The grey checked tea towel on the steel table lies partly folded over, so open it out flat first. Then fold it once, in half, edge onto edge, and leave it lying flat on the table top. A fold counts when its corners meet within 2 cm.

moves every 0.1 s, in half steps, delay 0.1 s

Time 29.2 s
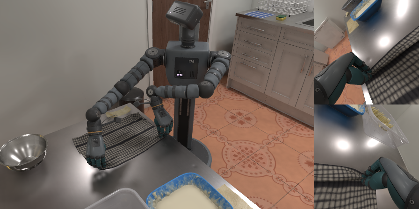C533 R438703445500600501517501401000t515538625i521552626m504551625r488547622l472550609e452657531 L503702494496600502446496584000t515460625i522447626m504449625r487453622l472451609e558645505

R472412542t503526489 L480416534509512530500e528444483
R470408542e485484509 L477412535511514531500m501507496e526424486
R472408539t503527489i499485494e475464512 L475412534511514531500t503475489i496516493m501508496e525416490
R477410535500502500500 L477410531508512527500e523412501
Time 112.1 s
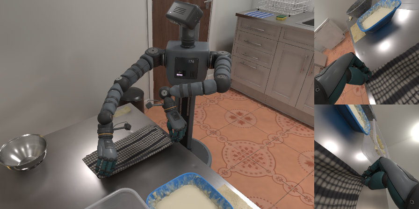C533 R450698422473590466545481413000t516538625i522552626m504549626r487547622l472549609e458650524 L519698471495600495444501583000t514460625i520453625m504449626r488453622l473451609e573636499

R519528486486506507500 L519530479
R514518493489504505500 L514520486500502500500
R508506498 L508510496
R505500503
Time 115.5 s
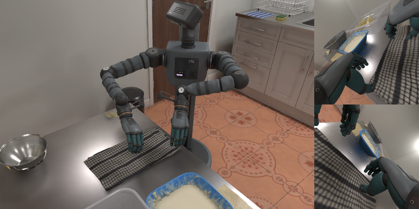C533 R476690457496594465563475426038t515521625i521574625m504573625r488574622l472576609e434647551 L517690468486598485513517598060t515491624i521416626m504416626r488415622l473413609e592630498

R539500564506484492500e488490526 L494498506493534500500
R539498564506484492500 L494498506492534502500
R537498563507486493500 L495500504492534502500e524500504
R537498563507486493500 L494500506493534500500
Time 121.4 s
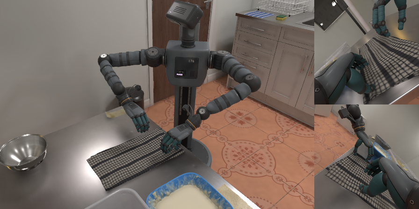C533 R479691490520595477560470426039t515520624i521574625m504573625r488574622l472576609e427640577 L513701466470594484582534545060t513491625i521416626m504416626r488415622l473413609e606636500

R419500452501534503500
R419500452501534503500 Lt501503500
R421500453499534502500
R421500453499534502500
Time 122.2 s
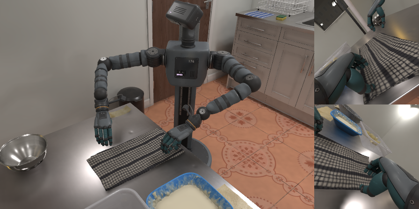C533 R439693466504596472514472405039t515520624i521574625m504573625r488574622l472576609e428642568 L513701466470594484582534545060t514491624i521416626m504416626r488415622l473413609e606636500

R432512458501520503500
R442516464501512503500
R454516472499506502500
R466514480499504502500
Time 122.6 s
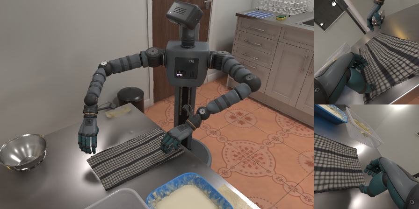C533 R425696458501596473504473404039t515520624i521574625m504573625r488574622l472576609e431646559 L513701466470594484582534545060t515491625i521416626m504416626r488415622l473413609e606636500

R482508491 Lt502502500
hold
hold
hold
hold
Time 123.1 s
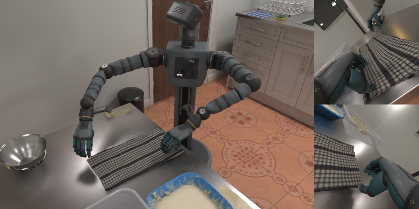C533 R423697456500596472503472404039t515520624i521574625m504573625r488574622l472576609e432647557 L513701466470594484582534545060t515491625i521416626m504416626r488415622l473413609e606636500

hold
R502496501
Lt502502500
Lt502502499
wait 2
Lt501502500
L502492504
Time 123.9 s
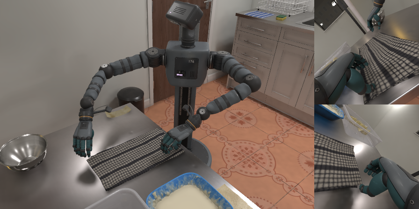C533 R422697456500596472503472404039t515520624i521574625m504573625r488574622l472576609e432647557 L513702466470594484582534545060t516491624i521416626m504416626r488415622l473413609e606636500

L501476506
L490462522t500500501
L472458553t499499501e485472497
L456468577e476490493
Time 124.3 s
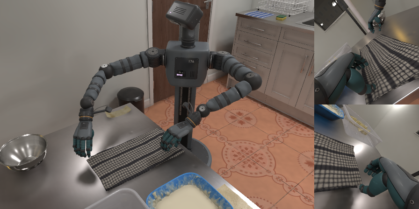C533 R423697456500596472503472404039t515520624i521574625m504573625r488574622l472576609e432647557 L512697468470594484582534545061t516492624i521416626m504416626r488415622l473413609e606633501

L450486587e471514490
R503498502 L450498590e454526489
L450500590e447526489
L454502585e443524491
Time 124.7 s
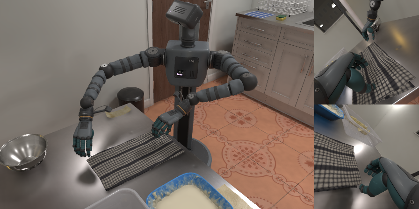C533 R423697456500596472503472404039t515520624i521574625m504573625r488574622l472576609e432647557 L500693489470594484582534546060t516491625i521416626m504416626r488415622l473413609e597635498

L459506573
L468512560
L476518547
L486516529
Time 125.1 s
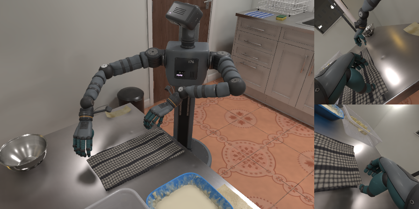C533 R422697456500596472503472404039t515520624i521574625m504573625r488574622l472576609e431647557 L491695503470594484582534545060t516491625i521416626m504416626r488415622l473413609e586641498

L495508511
L501502503
hold
hold
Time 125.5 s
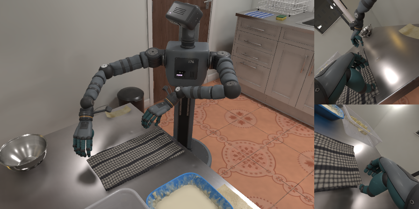C533 R423697456500596472503472404039t515520624i521574625m504573625r488574622l472576609e431647557 L490697506470594484582534545060t516491625i521416626m504416626r488415622l473413609e585642498

R505512496 L505508503
R508524491499500497500 L508516506
R507524493 L508520503
R506518499 L503518502
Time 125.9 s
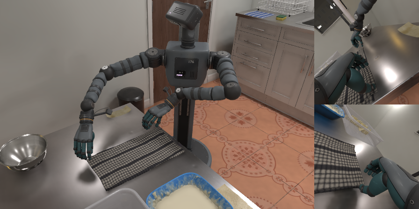C533 R423701455502596472503472404039t515520624i521574625m504573625r488574622l472576609e433649555 L491700506470594484582534545060t516491625i521416626m504416626r488415622l473413609e585645498

R504512501 L502514501
R504508501 L502510501
R503504502
L502508501
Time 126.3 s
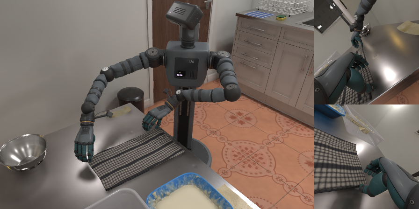C533 R424703455501596472503472404038t515521624i521574625m504573625r488574622l472576609e433650555 L491702506470594484582534545059t515490625i521416626m504416626r488415622l473413609e585647498

hold
hold
Lt500501500
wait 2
R501506498501500503500t500499501 L503506499
R498508496
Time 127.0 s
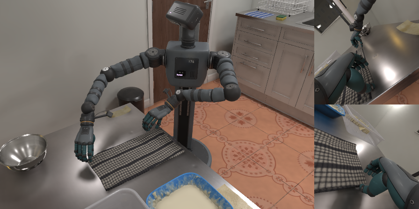C533 R423703455501596472503472404038t515521624i521574625m504573625r488574622l472576609e433650554 L491702506471594484583533545059t515490624i521416626m504416626r488415622l473413609e585646498

R493508496
R490510493 Lt500502500
R488508492t498498500
R488508492t497498500
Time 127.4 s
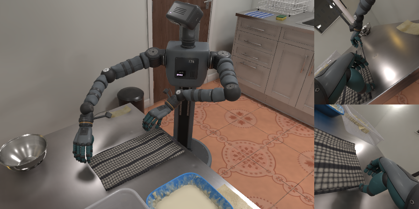C533 R422703453501596472503472404037t517521625i521574625m504573625r488574622l472576609e435651551 L491702506470594484582534545059t515490624i521416626m504416626r488415622l473413609e585647498

R488508492t496497500
R489508495 Lt500503500e500498500
R491508496t495497500
R494508498
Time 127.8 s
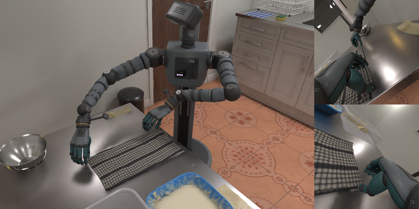C533 R419703451501596472502472404037t517521624i521574625m504573625r488574622l472576609e437652548 L491702506470594484582534545059t515490624i521416626m504416626r488415622l473413609e585645498

Rt495497500
hold
Rt495497500
Rt496496500
hold
R501502503501500503500t496496501 L502500501499500502500
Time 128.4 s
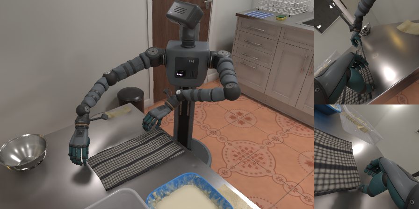C533 R419703450501596472502472404037t515521624i521574625m504573625r488574622l472576609e437652547 L491702506470594484582534545059t515490624i521416626m504416626r488415622l473413609e585645498

R501496503 L503494499
R504490508 L501488498
R514486514499498502500 L499486497
R519488518t501500500 L501492496t500499500
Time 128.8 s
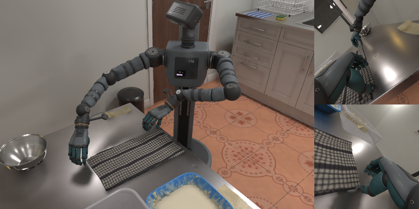C533 R419703450500596473503473404040t512518625i521574625m504573625r488574622l472576609e436651548 L491701506470594484582534545061t515492624i521416626m504416626r488415622l473413609e585645498

R519498518t503502499 L500500493499500502500
R516508513 L501508496t500498500
R510512507t502502500 L501512498
R507510504t501501500 L503512499
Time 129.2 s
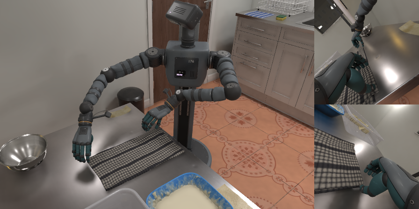C533 R422703453500596472503472404039t514520624i521574625m504573625r488574622l472576609e434650553 L490701504469594483582535545060t515491624i521416626m504416626r488415622l473413609e585646498

R505510503 L502510501
R503512502t502500500
L500510500
Rt502498501 Lt500502500
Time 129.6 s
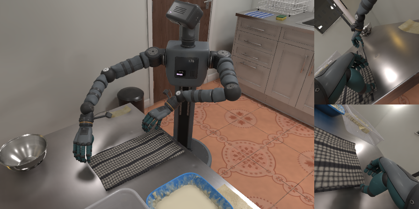C533 R422703454500596472503472404037t514522624i521574625m504573625r488574622l472576609e434651553 L490702504470594483582535545058t515489624i521416626m504416626r488415622l473413609e585646498

hold
Lt501503501
Rt502498501 Lt501504501
R504510501
R504502501t503497501 L503508499t501504500
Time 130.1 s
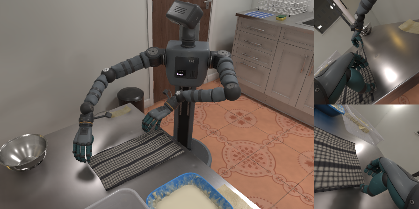C533 R422703454500596472503472404037t514521624i521574625m504573625r488574622l472576609e434651553 L490702504470594484582534545058t515489625i521416626m504416626r488415622l473413609e585646498

R503492499 Lt501504500
R504490498t503497500 Lt501505500
R507492497t500499500
R507498500t499501499 L503506502
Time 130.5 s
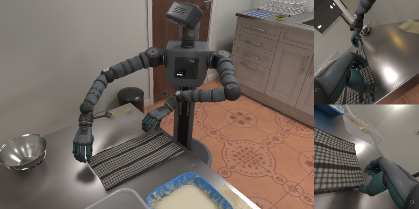C533 R422702453500596473504473404040t517519625i521574625m504573625r488574622l472576609e434650552 L490702504470594484582534545059t516490625i521416626m504416626r488415622l473413609e585646498

R504502501t498502499
R502506501 Lt500505500
R503506502
R503504502
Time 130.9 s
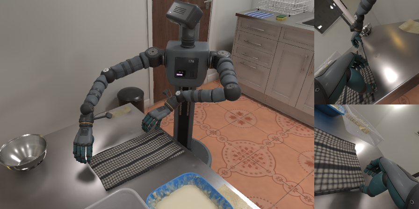C533 R423703453500596472503472404037t515521624i521574625m504573625r488574622l472576609e434651552 L490702504470594483582535545059t516490625i521416626m504416626r488415622l473413609e585646498

Rt500499501
Rt500498501 Lt500506500
hold
Lt499506499
L505506503
Rt500497501 L507506504
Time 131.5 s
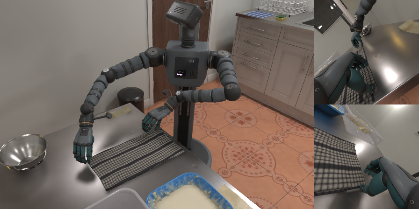C533 R423703453500596472503472404037t515522624i521574625m504573625r488574622l472576609e434651552 L490702504470594483582535545059t515490624i521416626m504416626r488415622l473413609e585646498

L511506505t500506500
L513506506
Rt500497500 L514506507
L514506507
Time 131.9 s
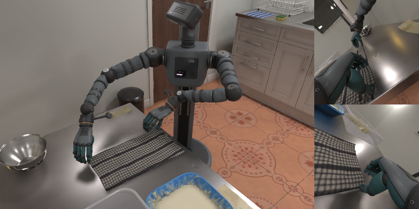C533 R423703452500596472503472404037t515521625i521574625m504573625r488574622l472576609e434651552 L492702505469594483582535545060t515491624i521416626m504416626r488415622l473413609e587646498

Rt500496500 L514506507
L513506506
L509506504
hold
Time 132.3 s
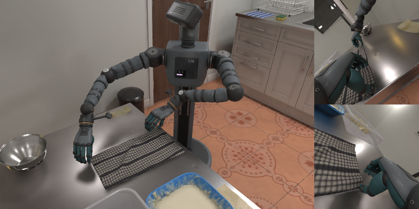C533 R423703452500596472503472404038t515521624i521574625m504573625r488574622l472576609e434651552 L494702506469594483582535545060t515491624i521416626m504416626r488415622l473413609e589647498

hold
R501504503 Lt501506501
R499506502
R497506501t499496500
R496506499
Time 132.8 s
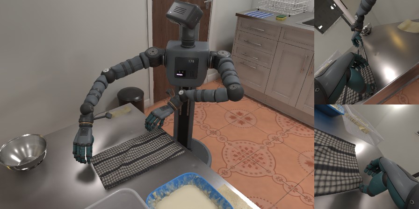C533 R422703452500596472503472404038t516520624i521574625m504573625r488574622l472576609e435651551 L494701506470594483582535545059t515490625i521416626m504416626r488415622l473413609e589647498

R495506497
R497504498
R497502501
R499498502t498498500 Lt501507499
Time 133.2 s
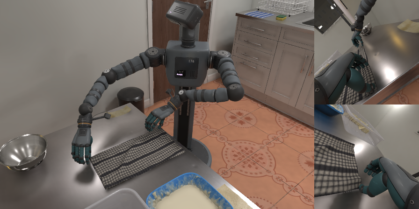C533 R421703451500596473503473404039t516519624i521574625m504573625r488574622l472576609e435651550 L494701506470594483582535545059t515490625i521416626m504416626r488415622l473413609e589647498

R499488504 L503502502
R498478506t498499501 L503496502t501507499e498492499
R498468506t500501500 L502484501e499484497
R498466506t501502500 L500472500e499478497
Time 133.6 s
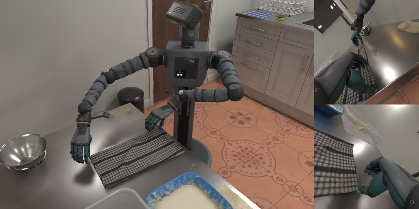C533 R420700452500596473503473404041t514517625i521574625m504573625r488574622l472576609e434650552 L494701506470594484582534545064t516495624i521416626m504416626r488415622l473413609e589645498

R498470506t501502500 L501466496t499497501e502472497
R499478504 L499472494t499495501
R501488503t500501500 L499484497t499495500
Lt500497500
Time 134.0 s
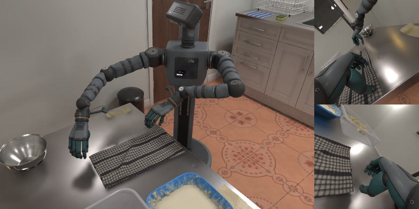C533 R419695452500596473504473404039t515520625i521574625m504573625r488574622l472576609e434648552 L494695504470594483582535545062t515493625i521416626m504416626r488415622l473413609e589640498

hold
Lt500499500
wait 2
R503500502
R505500503
hold
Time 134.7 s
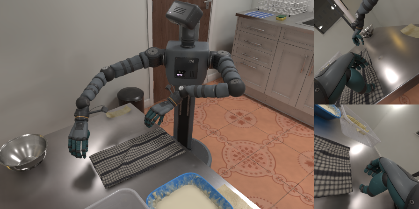C533 R419695452500596473503473404038t515520624i521574625m504573625r488574622l472576609e434648552 L494695504469594483582535545060t515491624i521416626m504416626r488415622l473413609e589640498

hold
hold
R518508502
R531518501501502498500e501498498
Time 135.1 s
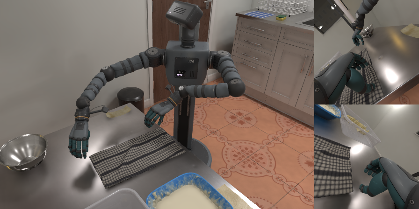C533 R420696453500596473503473404038t515520624i521574625m504573625r488574622l472576609e433648553 L494695504469594483582535545060t515491624i521416626m504416626r488415622l473413609e589640498

R532522502
R525520502
R517522504
R511518502
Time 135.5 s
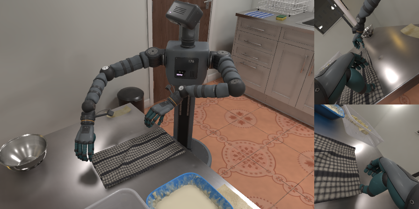C533 R425700452500596473502473404038t515520624i521574625m504573625r488574622l472576609e433648553 L494695504469594483582535545060t515491624i521416626m504416626r488415622l473413609e589640498

R506512502
R502506501
hold
R500502500
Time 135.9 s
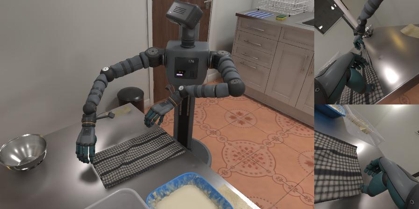C533 R426703452501596473502473404038t515521624i521574625m504573625r488574622l472576609e434649553 L494695504469594483582535545060t515491624i521416626m504416626r488415622l473413609e589640498

R497502498
R492502497
R491502496
R491502496
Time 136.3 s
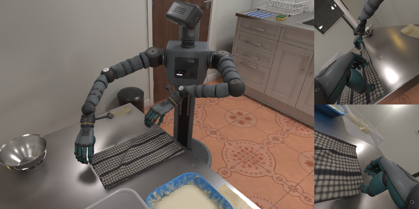C533 R424703451501596473502473404037t515521624i521574625m504573625r488574622l472576609e435650551 L494695504469594483582535545060t515491624i521416626m504416626r488415622l473413609e589640498

R492502497
R492502497t499498500
hold
R500500500
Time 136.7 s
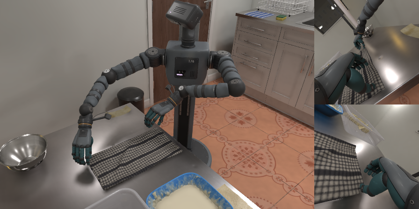C533 R422703450501596473502473404037t515521624i521574625m504573625r488574622l472576609e436651549 L494695504469594483582535545060t515491624i521416626m504416626r488415622l473413609e589640498

R501494503
R501486503t499497501
R499472504
R500462507t500501500
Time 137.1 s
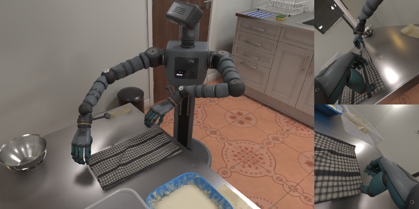C533 R422701450501596473502473404040t515519625i521574625m504573625r488574622l472576609e436650549 L493695504470594483582535545060t515491624i521416626m504416626r488415622l473413609e589640498

R499464509
R498470511
R500482507
hold
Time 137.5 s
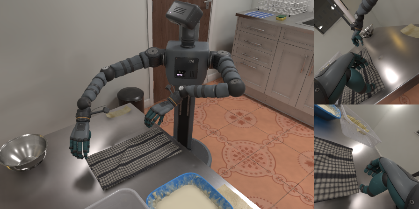C533 R420694452500596473502473404038t515520624i521574625m504573625r488574622l472576609e434647552 L494695504469594483582535545060t515491624i521416626m504416626r488415622l473413609e589640498

hold
R502474511t500497500i500502500m500503500r500503500l500503500 L513476494
R501450524t500492500i500508500m500508500r500509500l500508500 L527452489
R499432538t500489500i500510500m500510500r500511500l501510500 L542434484
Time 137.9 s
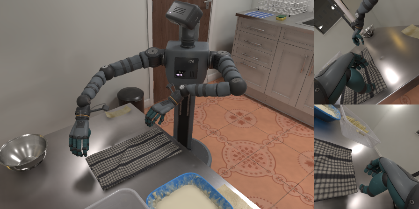C533 R420689454500596473502473404044t515517624i521576625m504577625r488577622l472579609e432645555 L496689503469594483582535545060t515491624i521416626m504416626r488415622l473413609e592636498

R499426549t500492500i500508500 L553428478e563430513
R495434562 L566436469e577432525
R495450573l500501500 L578452463e589450535
R495460576 L584462460e593460545
